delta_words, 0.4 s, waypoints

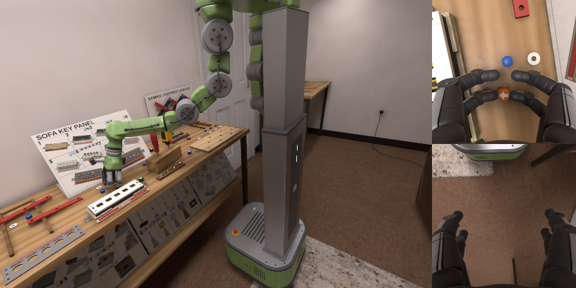R 439 691 1283, 1 100 0, -78 1 62, 126, tips 18 -74 147, 18 74 147, -18 74 147, -18 -74 147. L -515 495 698, -29 93 -24, -64 0 77, 15, tips 18 17 130, 18 -14 129, -18 -16 130, -18 17 130. Base. Camera 1330, -4 43 90, 100 9 0

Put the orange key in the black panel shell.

R right 0 cw 1i500500500m500500500r500500500 L up 14 near 1 tipaway 0 close 1t500500501i500500500m500502499r500498499 B500501500
